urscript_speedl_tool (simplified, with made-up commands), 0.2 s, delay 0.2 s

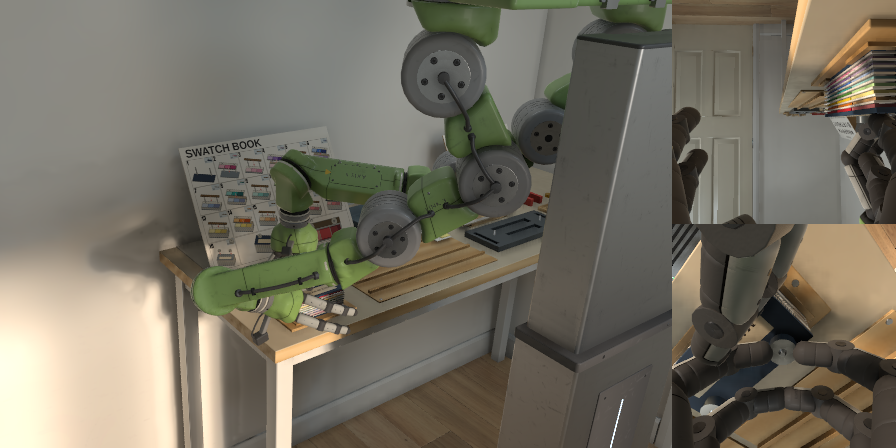R -59 661 1228, 1 100 7, -99 0 10, 13, tips 19 -15 130, 18 14 130, -18 5 130, -18 -5 130. L 2 638 1120, 70 40 59, -63 -3 77, 126, tips 18 72 147, 18 -72 147, -18 -71 147, -18 71 147. Base. Camera 711, 2 39 92, 100 -4 0

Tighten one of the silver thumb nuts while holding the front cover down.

right: speedl(in_tool([0.000, 0.000, 0.000, 0.00, 0.00, 0.00]), a=5)
right: rq_move(215)
right: set_thumb([0.000, -0.015, 0.001])
right: set_index([0.000, 0.025, 0.003])
right: set_middle([0.000, 0.023, 0.001])
right: set_ring([0.000, -0.023, 0.000])
left: speedl(in_tool([0.000, 0.000, 0.000, 0.00, 0.00, 0.00]), a=5)
left: rq_move(3)
left: set_thumb([0.000, 0.000, 0.000])
left: set_index([0.000, 0.000, 0.000])
left: set_middle([0.000, 0.000, 0.000])
left: set_ring([0.000, 0.000, 0.000])
set_base([0.000, 0.000, 0.00])
